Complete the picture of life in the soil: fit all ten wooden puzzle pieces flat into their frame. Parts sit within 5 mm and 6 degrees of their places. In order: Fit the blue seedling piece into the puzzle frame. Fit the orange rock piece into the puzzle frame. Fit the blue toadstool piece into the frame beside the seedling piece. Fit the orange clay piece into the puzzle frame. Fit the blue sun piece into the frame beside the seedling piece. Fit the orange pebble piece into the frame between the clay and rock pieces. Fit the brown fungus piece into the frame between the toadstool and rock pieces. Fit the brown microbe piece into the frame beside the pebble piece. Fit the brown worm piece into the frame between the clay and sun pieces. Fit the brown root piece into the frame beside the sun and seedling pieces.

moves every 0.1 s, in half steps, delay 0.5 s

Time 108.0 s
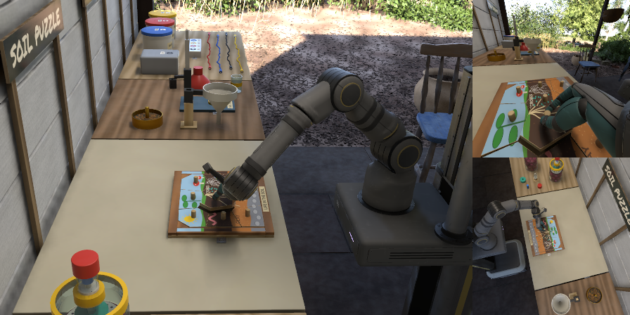C527 R495680546444574537555500584002t513529604i513549605m506538553e564600534

R494506502494504502500
R494512502
R496514502496504502500
R498516501
R498516501
R500512500
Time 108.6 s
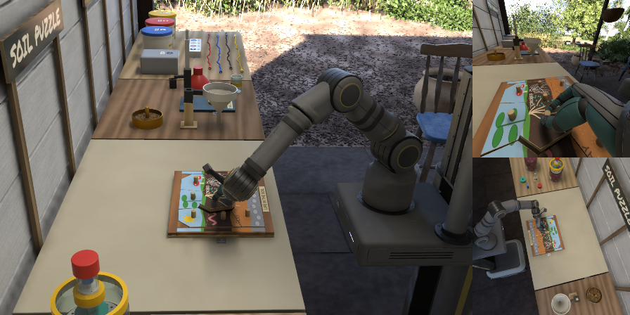C527 R495681546444575537555500584002t513529604i513549605m506538553e564601534

R499508498t501506498i501493498
R499506498t500502500i500498500
R500504500t500499500i500501500
Rt500499500i500501500
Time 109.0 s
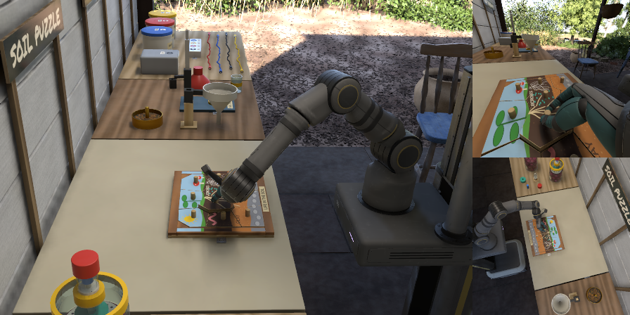C527 R494683546444575536557503582001t513530604i513550605m506538552e563602534

Rt500498500i500502500
Rt500498500i500502500
Rt500494500i500506500m500500501
Rt500493500i500506500m500500502
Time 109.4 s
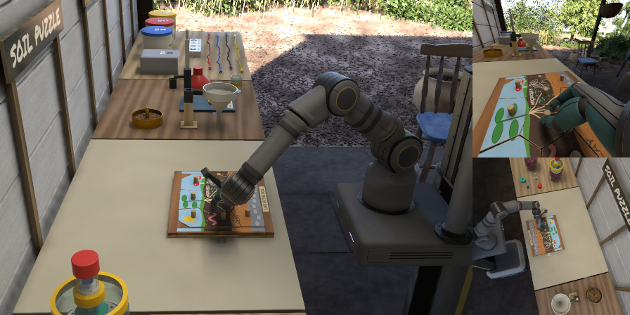C527 R494685546444575536557503582002t513529604i513550606m506538552e562603534

Rm500499505
Rm500500505
Rm500500505
R500494500t500499500m500500505
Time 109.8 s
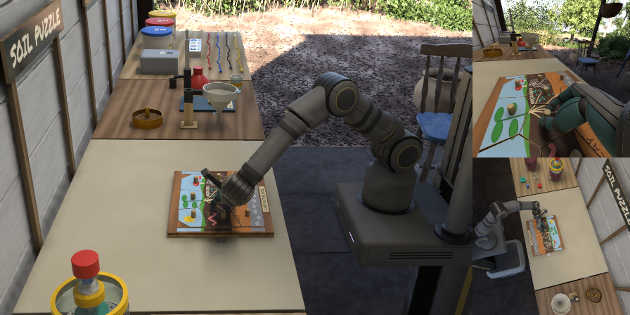C527 R494685546444575536557503582006t513527604i513553606m506538552e562603534

R500482500m500499503
R501464502t500496500i500503500m500499503
R501438502t500491500i500509500
R500410500500498500500t500489500i500511500
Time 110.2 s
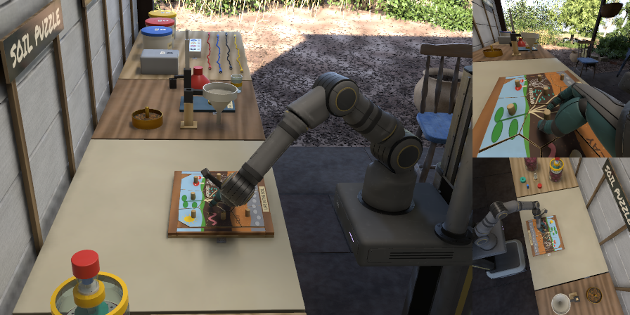C527 R494685546444575536557503582014t513521604i513558606m506537557e562603534

R499380494500496500500
R502366475500486500500
R508374438500468500500
R513400405500452500500
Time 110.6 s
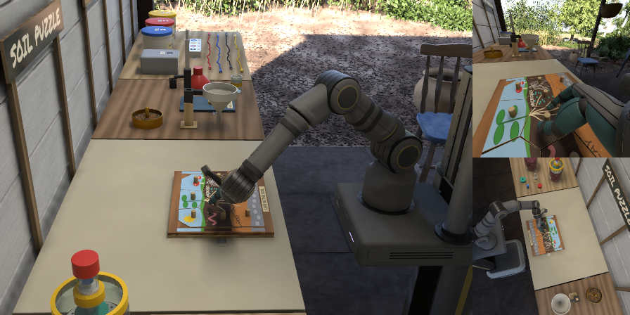C527 R494682546444575536557503582017t513519604i513560606m506536562e563602534

R515436384500440500500
R513466385501440502500
R511486399500448500500
R508494422500460500500
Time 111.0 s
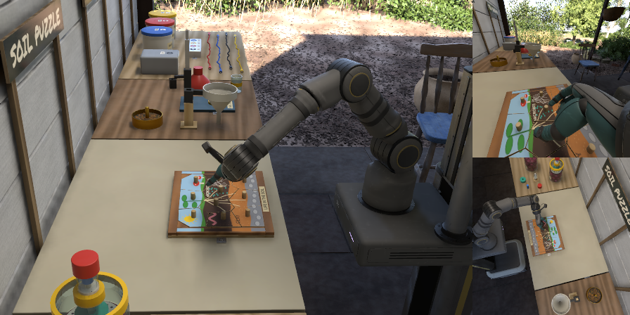C527 R494664544443575534554503584031t513509604i513570606m506536562e569595537

R506498447500472500500
R504498468500482500500
hold
hold
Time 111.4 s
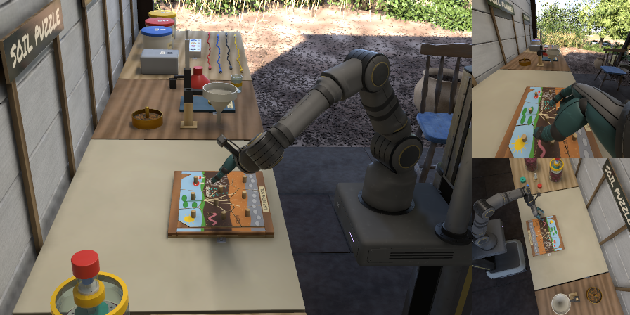C527 R496654526435575516526503596032t513509604i513570606m506536562e578589537

hold
hold
hold
hold
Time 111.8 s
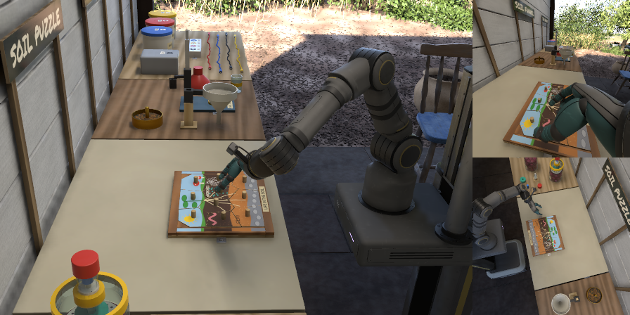C527 R497654517434575506511503599032t513509604i513570606m506536562e580588536

hold
hold
hold
hold
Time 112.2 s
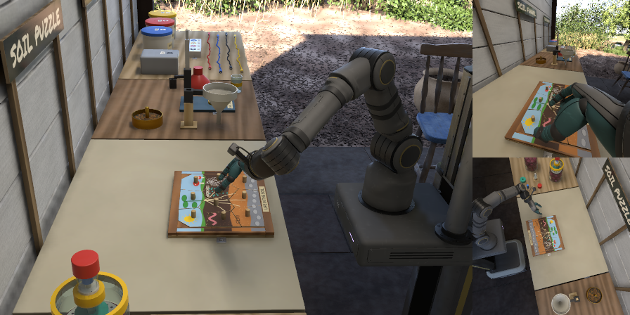C527 R497654516434575505510503599032t513509604i513570606m506536562e581588536

hold
hold
hold
hold
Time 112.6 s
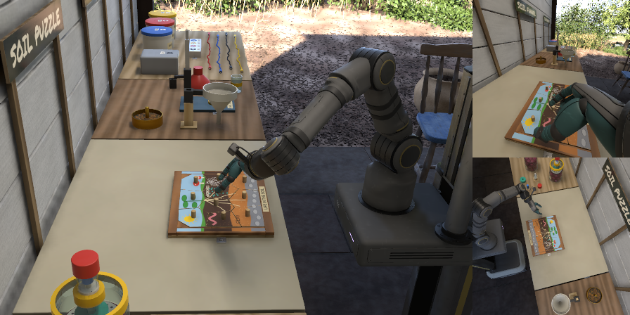C527 R497654516434575505510503599032t513509604i513570606m506536562e581588536

done
